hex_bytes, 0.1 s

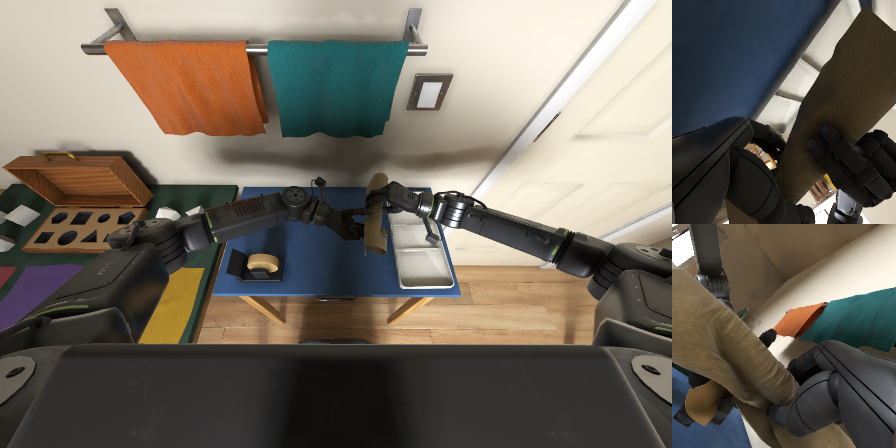R 90 473 350, -76 62 21, -59 -79 16, 5, tips 14 29 103, 20 47 105, 5 47 105, -8 36 47, -18 35 43. L 91 467 297, 88 -41 -24, -39 -91 11, 58, tips 13 -4 104, 20 -74 105, 6 -75 105, -8 -34 55, -18 -33 50. Base. Head 0 58. Camera 1438, 0 85 53, 100 0 0

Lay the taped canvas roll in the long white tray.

800800800800800800FFF800800800800800800800800800800800800800800800800800800800800800470800800800800800800800800800800800800800800800800800800800800
